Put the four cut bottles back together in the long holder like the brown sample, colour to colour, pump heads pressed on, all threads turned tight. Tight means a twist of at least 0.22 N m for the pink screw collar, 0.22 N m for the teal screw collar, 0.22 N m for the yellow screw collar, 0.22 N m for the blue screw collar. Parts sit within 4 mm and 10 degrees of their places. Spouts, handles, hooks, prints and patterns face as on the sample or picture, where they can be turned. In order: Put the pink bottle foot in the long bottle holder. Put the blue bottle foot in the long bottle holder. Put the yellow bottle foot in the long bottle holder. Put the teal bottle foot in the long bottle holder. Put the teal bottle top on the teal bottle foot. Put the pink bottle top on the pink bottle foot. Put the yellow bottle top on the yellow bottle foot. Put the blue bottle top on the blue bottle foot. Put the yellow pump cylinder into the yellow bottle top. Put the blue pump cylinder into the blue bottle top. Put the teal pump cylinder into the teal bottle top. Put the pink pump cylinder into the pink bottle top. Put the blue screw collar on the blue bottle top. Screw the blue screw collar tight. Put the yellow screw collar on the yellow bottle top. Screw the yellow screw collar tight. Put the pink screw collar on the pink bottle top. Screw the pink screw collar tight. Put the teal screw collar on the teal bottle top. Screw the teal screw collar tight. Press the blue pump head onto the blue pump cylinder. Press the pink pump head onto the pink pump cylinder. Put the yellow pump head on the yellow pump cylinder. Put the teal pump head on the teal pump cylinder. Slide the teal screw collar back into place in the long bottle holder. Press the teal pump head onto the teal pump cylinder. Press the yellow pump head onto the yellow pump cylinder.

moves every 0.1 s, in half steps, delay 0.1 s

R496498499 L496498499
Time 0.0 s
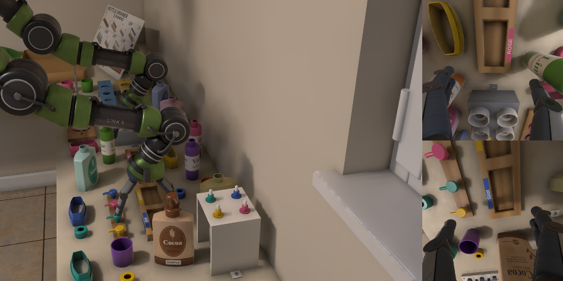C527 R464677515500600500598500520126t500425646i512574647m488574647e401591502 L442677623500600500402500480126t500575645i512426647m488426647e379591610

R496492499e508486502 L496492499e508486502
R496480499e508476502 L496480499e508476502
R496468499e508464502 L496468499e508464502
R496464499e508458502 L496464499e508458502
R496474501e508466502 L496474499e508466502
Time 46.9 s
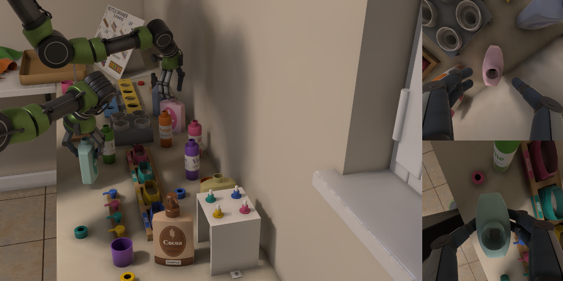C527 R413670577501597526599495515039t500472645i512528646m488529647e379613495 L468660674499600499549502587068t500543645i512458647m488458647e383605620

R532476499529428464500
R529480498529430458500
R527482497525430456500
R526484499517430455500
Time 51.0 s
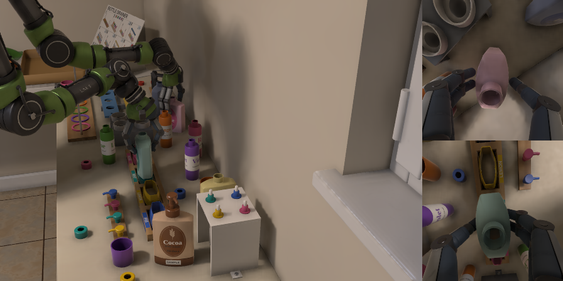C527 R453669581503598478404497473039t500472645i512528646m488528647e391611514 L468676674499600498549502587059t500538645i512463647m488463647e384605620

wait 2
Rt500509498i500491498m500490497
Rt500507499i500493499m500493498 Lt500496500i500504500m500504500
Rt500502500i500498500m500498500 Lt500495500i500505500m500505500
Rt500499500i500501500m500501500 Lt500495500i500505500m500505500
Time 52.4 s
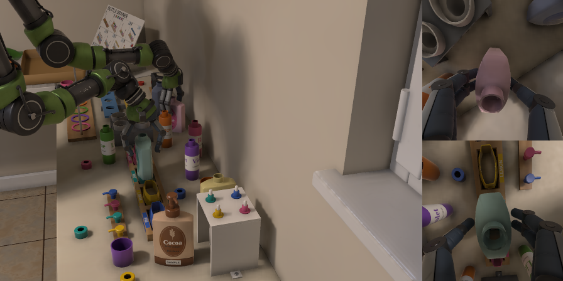C527 R453670581503598478404497473066t500458645i512541647m488541647e391611514 L467677674499600499549502587042t500530645i512471647m488471647e383605620

hold
R499496497 Lt500489497i500510498m500509498
R499486497
R499472497 Lt500490498
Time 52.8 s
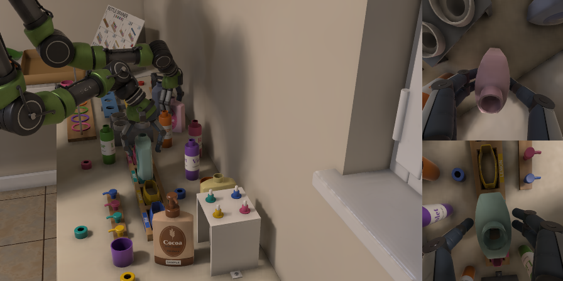C527 R453670581503598478404497473067t500458645i512542647m488541647e391611514 L467678674499600499549502587039t500528645i512472647m488472646e383605620

R498452499
R499434497500502500500
R501422496498518499500
R504420495497536501500 L499496497
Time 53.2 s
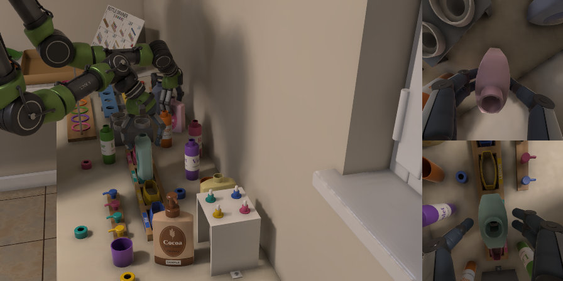C527 R453662581503598478404497474067t500458645i512542647m488542647e391610514 L467677674499600499549502587039t500528645i512472647m488472646e383605620

R510430491497558501500 L501484498
R516442487496574500500 L500466500
R522456481496582499500 L498438499500506500500
R528464477496586499500 L496412499500514500500
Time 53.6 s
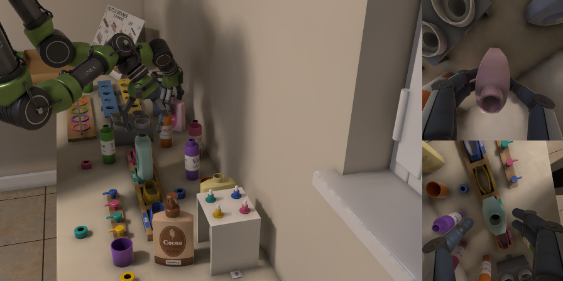C527 R455650580495597477400497508067t500458645i512542647m488542647e396608522 L468674674499600499549502587039t500528645i512472647m488472646e383605620

R533472470501586498500 L499388497500522500500
R537478465504584495500 L498374495500524500500
R541484460513580488500 L495370492500526500500
R542488456522578481500 L487370482500526500500
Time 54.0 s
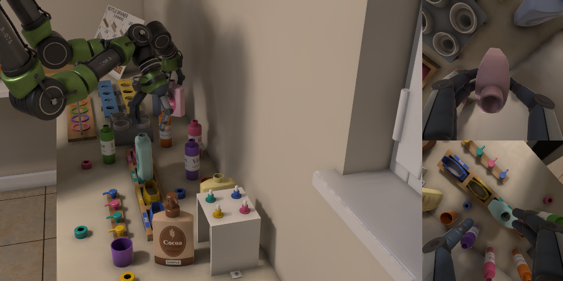C527 R460646576487597482413497550067t500458645i512542647m488542647e402606526 L468659674499600499558501582039t500528645i512472647m488472646e381606620

R543494454533572476500 L473382464500528500500
R541498454540570474500 L456400442500528500500
R538502457545566477500 L438436421500528500500
R535502460548566480500 L427472406499526502500
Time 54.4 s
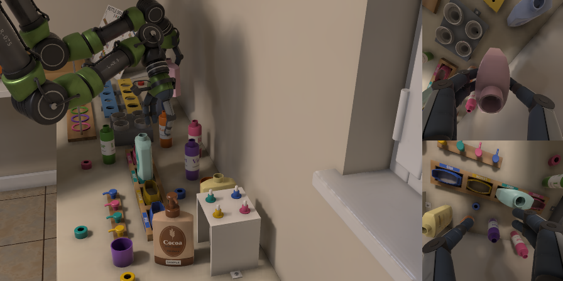C527 R469645569497600507447493585067t500458645i512542647m488542647e401608518 L463637668500600499571501570039t500528645i512472647m488472646e376608616

R531504463549566484500 L421508397499526502500
R531504465549568489500 L424528396499526502500
R527506468549570495500 L428542396500526500500
R527506469548570499500 L435548394500526500500
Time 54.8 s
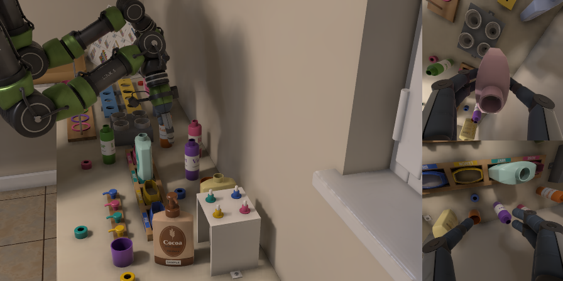C527 R475646563514593533482470594067t500458645i512542647m488542647e397610509 L450638651499600500581501558039t500528645i512472647m488472646e360612607

R523506473547572505500 L447552392498526499500
R524504475546572509500 L459556388497528501500
R524504475544572513500 L481560388497528501500
R524504475541572516500 L498564388500526500500
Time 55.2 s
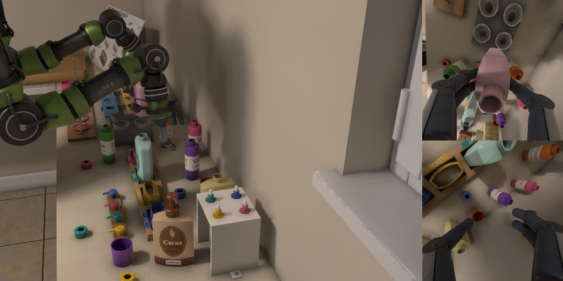C527 R479647559529582549521445581067t500458645i512542647m488542647e394611504 L442647632499600500590501544039t500528645i512472647m488472646e345612602

R522506476539572521500 L514564396500524500500
R524506477537572527500 L519564406500524500500
R524504477535570531500 L518556425498518499500
R524504477532570534500 L514546446498512499500
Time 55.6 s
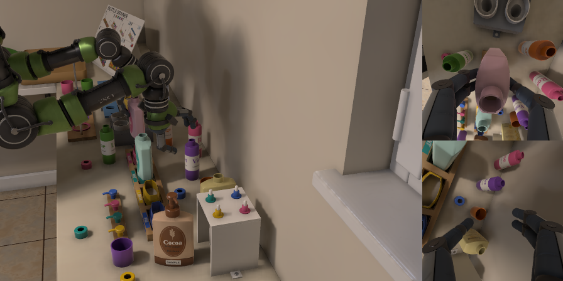C527 R484648556541575552558435549067t500458645i512542647m488542647e394612502 L444658615498600500595501530039t500528645i512472647m488472646e342612602

R524502477530570539500 L508528469498506499500
R526502478527568542500
R528502477525568546500
R531502475522566549500
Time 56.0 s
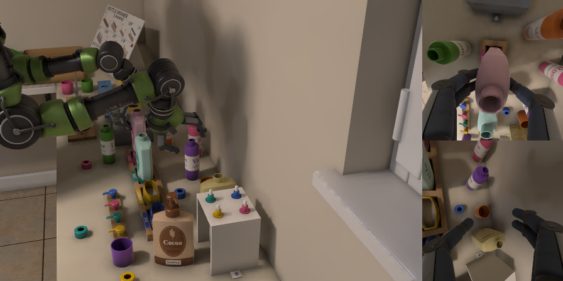C527 R489648552544576547584446509067t500458645i512542647m488542647e398611502 L445663609498600500596502527039t500528645i512472647m488472646e343612603

R534504472517564551500
R537504471514564554500
R540506468509564555500
R541506466506566552500
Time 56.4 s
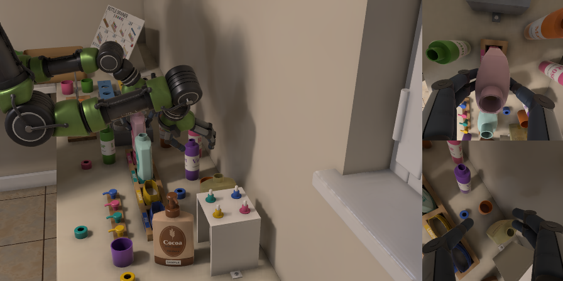C527 R494649548538583541592471474067t500458645i512542647m488542647e406609502 L445663609498600500596502527039t500528645i512472647m488472646e343612603

R543506465504572540500
R541508464502578529500
R538510467502582516500
R533512470502584507500
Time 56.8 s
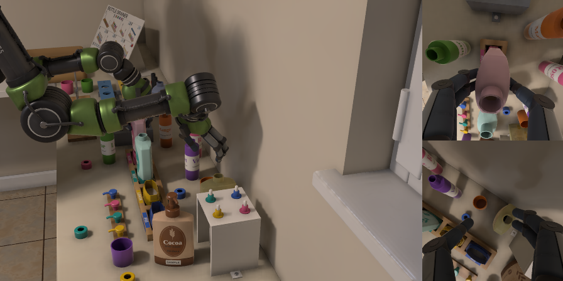C527 R502651542529591530578496437067t500458645i512542647m488542647e413607502 L445663609498600500596502527039t500528645i512472647m488472646e343612603

R527516474502580501500
R523522479503574499500
R511536487501550496500
R503544493501526498500
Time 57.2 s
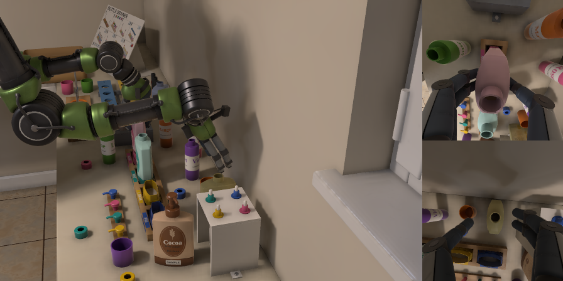C527 R508654536537592513536499407067t500458645i512542647m488542647e407609501 L445663609498600500596502527039t500528645i512472647m488472646e343612603

R497536497
R498518499
hold
hold
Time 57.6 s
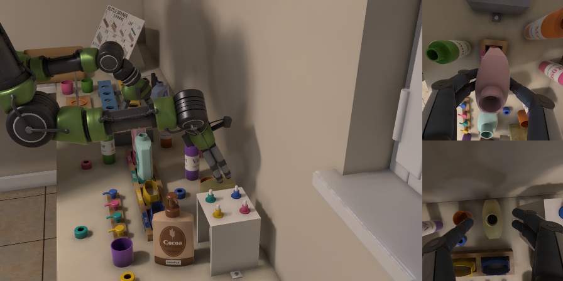C527 R508660536538592511529499404067t500458645i512542647m488542647e406609501 L445663609498600500596502527039t500528645i512472647m488472646e343612603

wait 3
L497500501
R497498501
hold
L497500501
hold
hold
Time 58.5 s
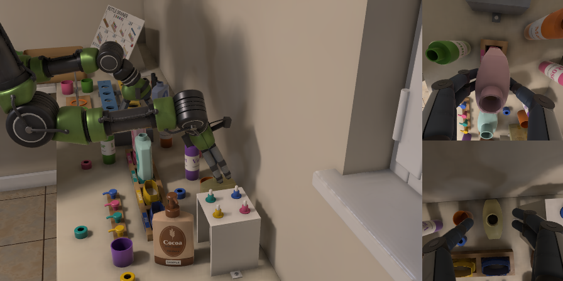C527 R508660536539592511530499404067t500458645i512542647m488542647e406609501 L445663610498600500596502527039t500528645i512472647m488472646e343612603

R498512499t500502500i500499500m500499500 L497506501
R497528501t500506500i500496500m500496500 L496514500497500501500
R497548501t500501500i500499500m500499500 L496518500
R497558501501502498500t500505500i500495500m500495500 L498520499
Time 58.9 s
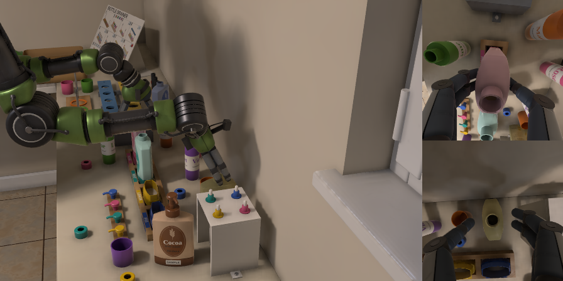C527 R508663536539592511530499404062t500461645i512540647m488540647e406609501 L445665610498600499596502527039t500528645i512472647m488472646e343612603

R497562501t500500501i500498500m500498500 L498520499
R497560501m500499500 L498522499
R496550499500500500500t500499500 L498520499
R498536499 L498518499
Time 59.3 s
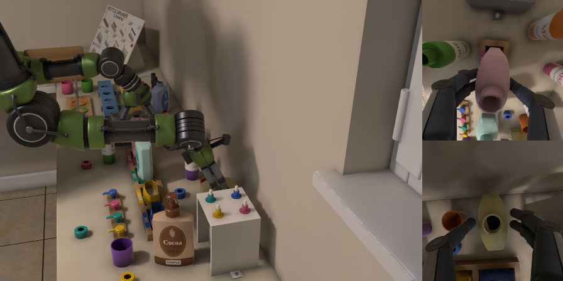C527 R508675536539591511529499404060t500461646i512538647m488538647e407609501 L445669610498600498596503527039t500528645i512472647m488472646e343612603

R498520499 L498512499
hold
hold
hold
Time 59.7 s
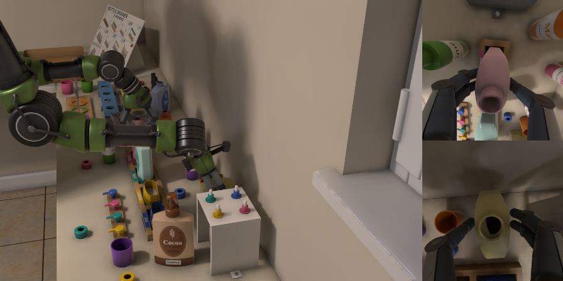C527 R508677536539591511529499404060t500461645i512538647m488538647e407609501 L445670610498600498596502527039t500528645i512472647m488472646e343612603

Rt500504500i500496500m500496500 Lt500493498i500507498m500506498
Rt500505500i500495500m500495500 Lt500497500i500502500m500502500
Rt500505500i500495500m500495500 Lt500501500i500499500m500499500
Rt500505500i500495500m500495500 Lt500502500i500498500m500498500
Rt500505500i500495500m500495500 Lt500503500i500497500m500497500
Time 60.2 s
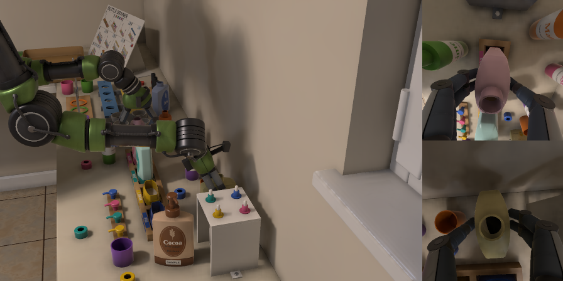C527 R508677536539591511529499404050t500466646i512533647m488533647e407609501 L445670610498600498596502527042t500530645i512471647m488471647e343612603

Rt500505500i500495500m500495500 Lt500504500i500496500m500496500
Rt500505500i500495500m500495500 Lt500508500i500492500m500492500
Rt500500499i500498500m500499500
Rt500504499i500497499m500497499
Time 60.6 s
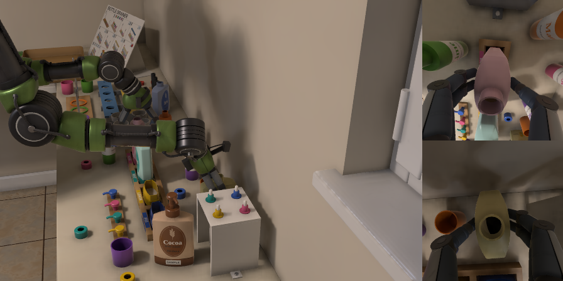C527 R508677536539591511529499404043t500470646i512529647m488530647e407609501 L445671610498600498596503527056t500537645i512464647m488464647e343612603

Rt500509498i500494498m500494498
Rt500512497i500492498m500491498 L498496499
L498486499
Rt500511497i500492498m500491498 L498474499
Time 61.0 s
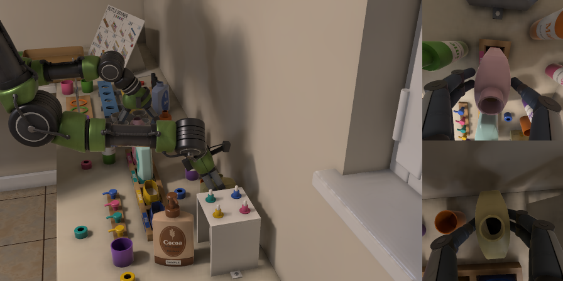C527 R508677536539591511529499404040t500472645i512528646m488529646e407609501 L445670610498600498596503527060t500539645i512462647m488462646e343612603

Ri500491498 L497454501
Rt500510498 L497436503
L499418519500496500500
R498496499 L500410539500488500500
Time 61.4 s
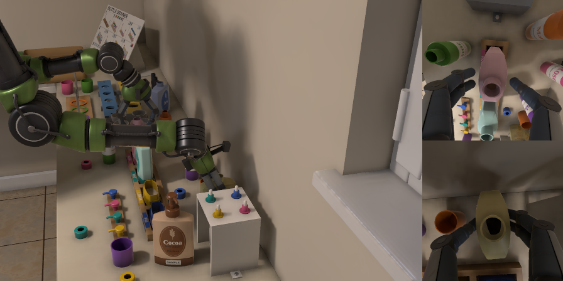C527 R508677536539591511529499404039t500472645i512528646m488529646e407609501 L445660610498600498596502527060t500539645i512462647m488462646e343612603

R498484499500498500500 L503420572500480500500
R496472500500492500500 L504440602500472500500
R496464500500472500500 L502462623502470501500
R494464500500448500500 L503476632502468501500
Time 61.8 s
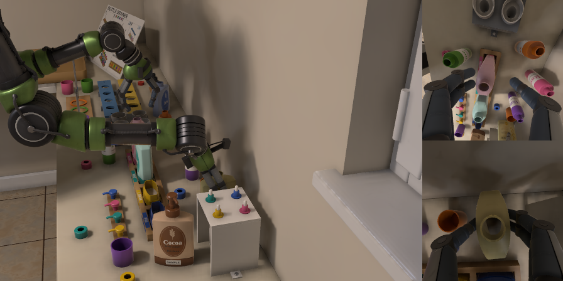C527 R508675536539591512531499405039t500472645i512528646m488529646e407609501 L446650623498600498592502538060t500539645i512462647m488462646e346613602

R492462499500424500500 L503484632502468501500
R487460501501410498500 L505486633502466501500
R481460504500404496500 L505486633502468501500
R476462506497404490500 L503488632502468501500
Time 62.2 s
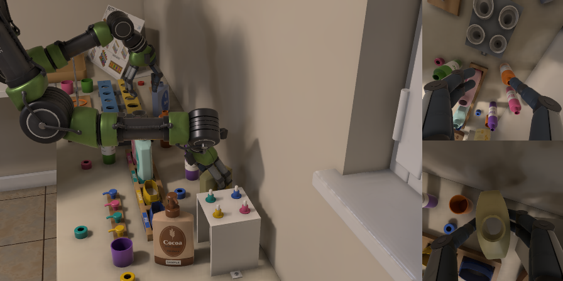C527 R506668537531591527568498427039t500472645i512528646m488529646e414606500 L447647645498600498583503555060t500539645i512462647m488462646e354612605

R469466509494408476500 L503488634502468501500
R463468512493412463500 L503486634502468501500
R459474512491416451500 L503486634502466501500
R459478512488420448500 L503486634502466501500
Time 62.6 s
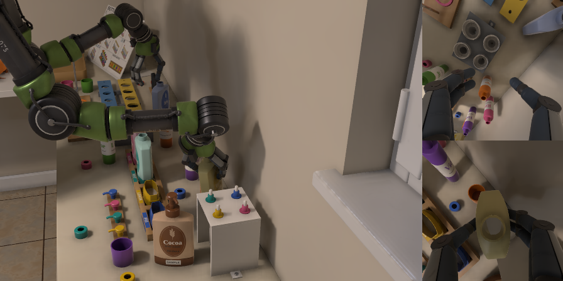C527 R501662539528587541596479479039t500472645i512528646m488529646e416606501 L448645671498600497570503572060t500539645i512462647m488462646e367610614

R462482511484420447500 L503486632503466499500
R466486511481420450500 L505486633503468499500
R470488512477416455500 L506488631503468499500
R470490510472414461500 L506490631502468501500
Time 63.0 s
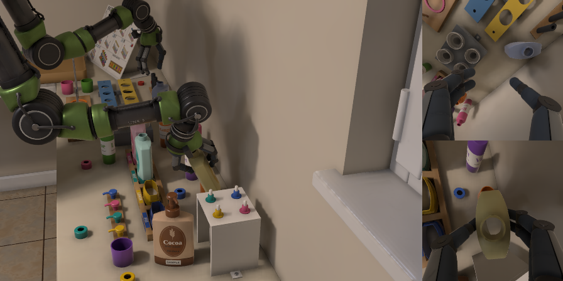C527 R495660541532582546583452527039t500472645i512528646m488529646e407609502 L449643694499600497554503584060t500539645i512462647m488462646e376606626

R470490510469412469500 L509500621502470501500
R470490510467412475500 L511510607502474501500
R472490511464412482500 L513528567500482500500
R472490511461412489500 L515538529
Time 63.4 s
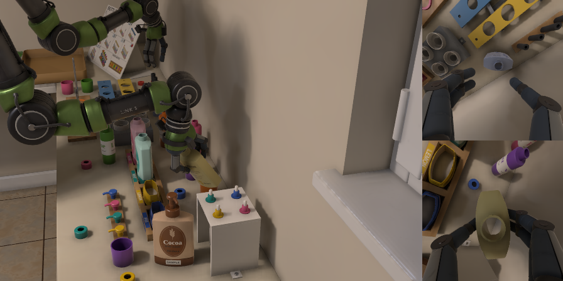C527 R491658543524586546554449567039t500472645i512528646m488529646e404609504 L451644712499600497541503591060t500539645i512462647m488462646e383601635

R472490513458412497500 L510532502
R470492512457412505500 L506516496503500499500
R469492514456414513500 L500502496
R468494516454416521500
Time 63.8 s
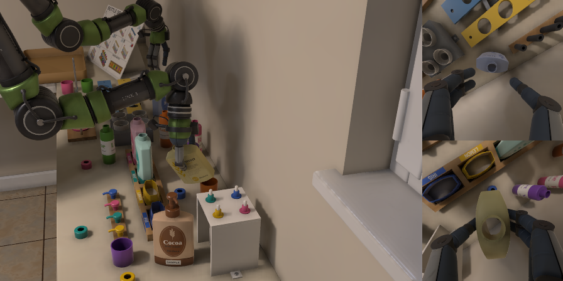C527 R485657545505595531509469595039t500472645i512528646m488529646e406609508 L453649714499600497539503592060t500539645i512462647m488462646e385598638

R468494518453420529500
R462494520453422533500
R458496520456422537500
R455496522461418534500
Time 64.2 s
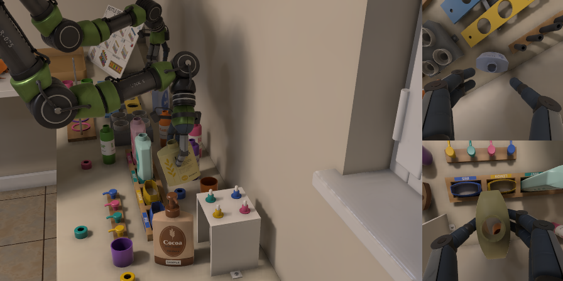C527 R479657547480598500466493594039t500472645i512528646m488529646e411606516 L453649714499600498539503592060t500539645i512462647m488462646e385599638

R454498519470412527500
R452498518480408518500
R451502516490404509500
R452504514497404503500
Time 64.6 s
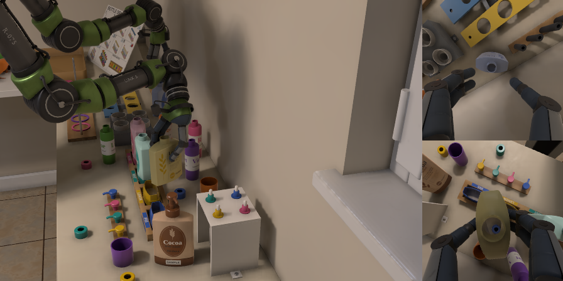C527 R472657551474592470424499565039t500472645i512528646m488529646e409605521 L453649714499600498539503592060t500539645i512462647m488462646e385599638

R455508513499402502500
R457510511500404500500
R462514511500410500500
R467518509502418501500
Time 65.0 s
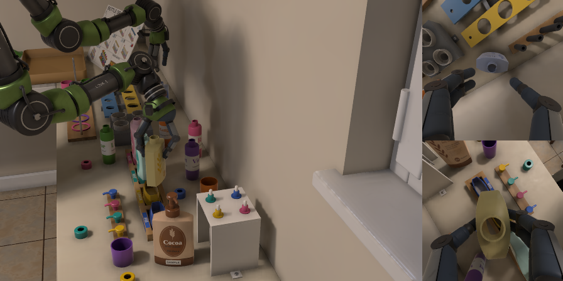C527 R465658553494591459401499513039t500472645i512528646m488529646e396610514 L452649714499600498539503592060t500539645i512462647m488462646e385599638

R474524505502436501500
R480526501502454501500
R487520499502474501500
hold
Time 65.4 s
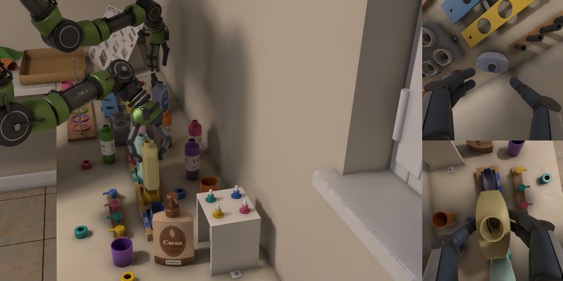C527 R461662554509591460403499476039t500472645i512528646m488529646e387612504 L452649714499600498539503592060t500539645i512462647m488462646e385599638

hold
R499500497
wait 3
R500500496 L500496496
R500500494 L500496496
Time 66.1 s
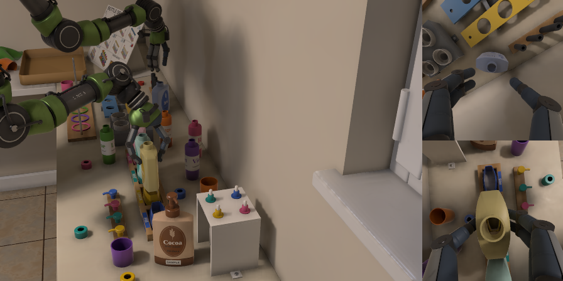C527 R461663554509591461404498473039t500472645i512528646m488529646e385612503 L453649714499600498539503592060t500539645i512462647m488462646e385599638

L500496496
hold
hold
R499506497 L498512495t500496500i500504500m500504500
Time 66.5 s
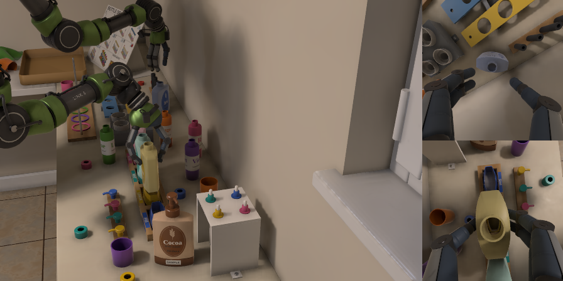C527 R461663554509591461404498473039t500472645i512528646m488529646e385612503 L453649714499600498539502592060t500539645i512462647m488462646e385599638

R499514497 L498526495t500492500i500507500m500507500
R499520497 L498538495t500496500i500503500m500503500
R499520497 L500538496t500498500i500503500m500502500
R499520497 L500540496t500496500i500505500m500505500
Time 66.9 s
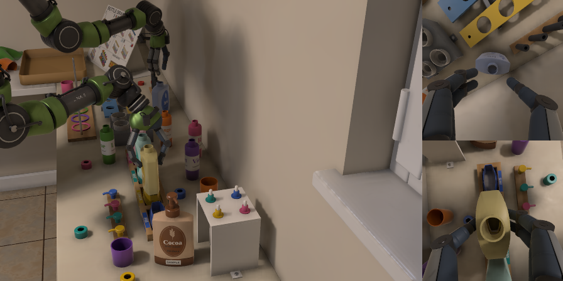C527 R461666554509591461404498473039t500472645i512528646m488529646e385612503 L453654713499600498539503592050t500534645i512467647m488467647e385599637

R499522497 L500540496
R499520497 L499540497t500495500i500505500m500505500
R499518497 L499540497i500503500
L499536497t500493499i500506499m500505499
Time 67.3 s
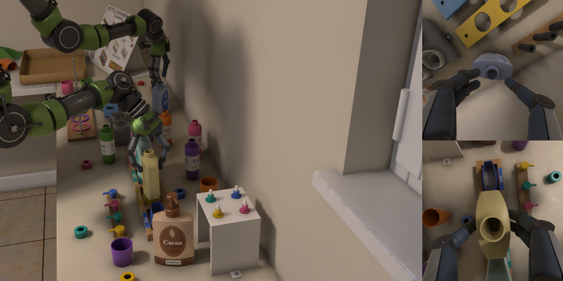C527 R461669554509591461404498473039t500472645i512528646m488529646e385612503 L453660713499600498539503592040t500529645i512472647m488472647e385599637

L497532497t500498500i500503500m500502500
R498500499 L497520497t500501500i500499500m500500501
Lt500503501i500498500m500499501
Lm500499500
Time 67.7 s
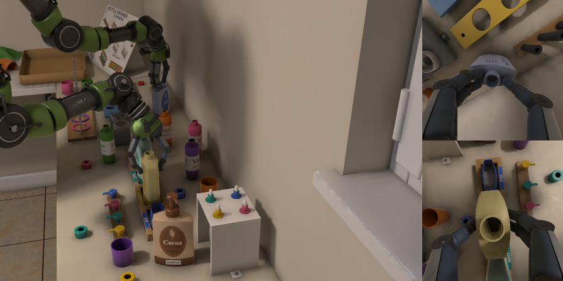C527 R461670554509591461404498473039t500472645i512528646m488528646e385612503 L453666713499600498539503592037t500527645i512473647m488473647e385599638

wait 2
Rt500505499i500496499m500495499 Lt500495500i500505500m500505500
Rt500499500i500499500m500499500
Rt500499500i500502500m500502500 Lt500494500i500505500m500505500
Rt500498500i500503500m500503500 Lt500495500i500505500m500505500
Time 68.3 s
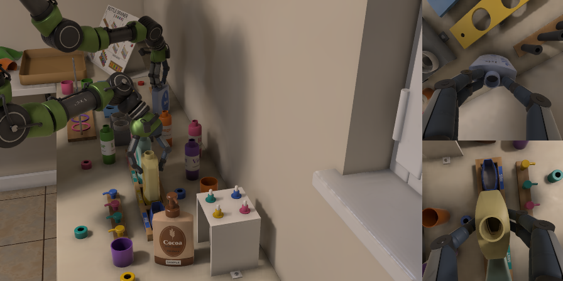C527 R461670554509591461404498473042t500470645i512529646m488529647e386612503 L453666713499600498539503592029t500523646i512478647m488478647e385599638

Rt500497500i500504500m500504500 Lt500495500i500505500m500505500
Rt500492500i500507500m500508500 Lt500495500i500505500m500505500
Rt500492500i500507500m500506500 Lt500494500i500505500m500505500
Ri500505500 Lt500500499i500500499m500505500
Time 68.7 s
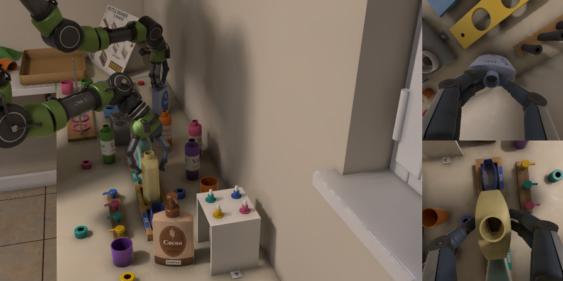C527 R461670554509591461404498473055t500464645i512536646m488536647e385612503 L453666713499600498539503592020t500519646i512481647m488482647e385599638

Rm500502500 Lt500496498i500503499m500503499
R499500497 Lt500491496i500507497m500505497
hold
Li500506498m500505498
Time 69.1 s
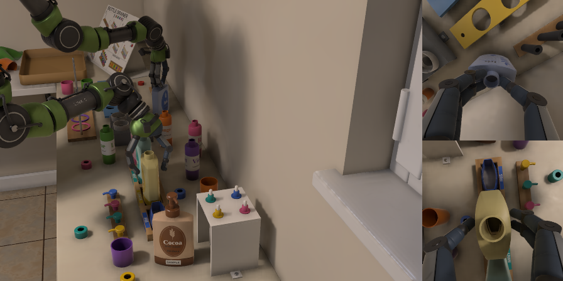C527 R461670554509591461404498473059t500461645i512538646m488538647e385612503 L453666713499600498539503592018t500518645i512482646m488483646e385599638

R499492497
R499480497 Lt500493498
R499460497
R499438497
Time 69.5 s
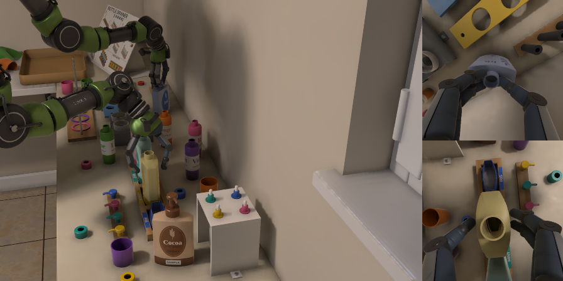C527 R461668554509591461404498473060t500461645i512538646m488538647e385612503 L453666713499600498539503592018t500518645i512482646m488483646e385599638

R501414492502504501500
R510392480506512502500
R525390458511520506500 L499488497500498500500
R544404429514528508500 L499470497500494500500
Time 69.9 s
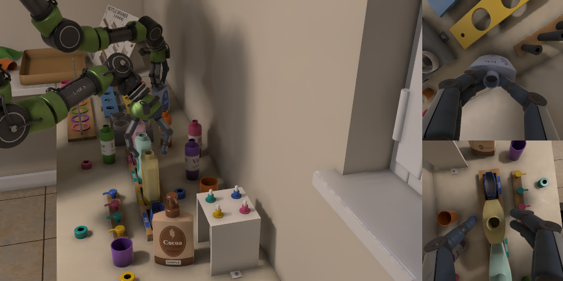C527 R462651552506593463402498478060t500461645i512538646m488538647e386612503 L453666713499600498539503592018t500518645i512482646m488483646e385599638

R559430402516532508500 L500444494500484500500
R569454385517534506500 L499416485500470500500
R574474378518532505500 L501394464500452500500
R576486375516532504500 L503380435500436500500
